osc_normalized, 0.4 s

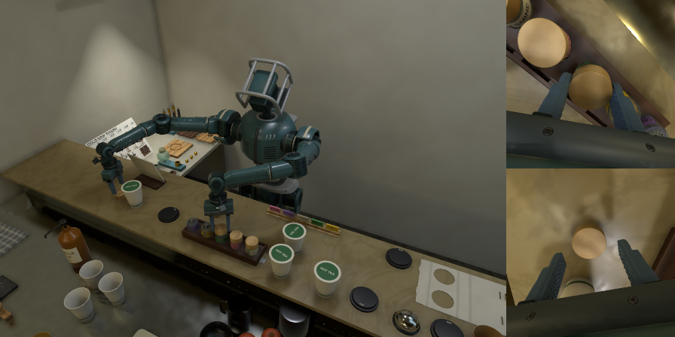R 514 -563 63, -1 0 -100, -94 -33 1, 66. L 559 48 95, 18 11 -98, 50 -86 0, 48. Base. Camera 1341 615 1063, -72 -38 -58, -46 89 -2

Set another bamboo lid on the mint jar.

[0.000, 0.000, 0.000, 0.000, 0.000, 0.000, -0.21, 0.003, 0.002, -0.037, -0.136, 0.228, -0.001, 0.28, 0.000, 0.000, 0.000]
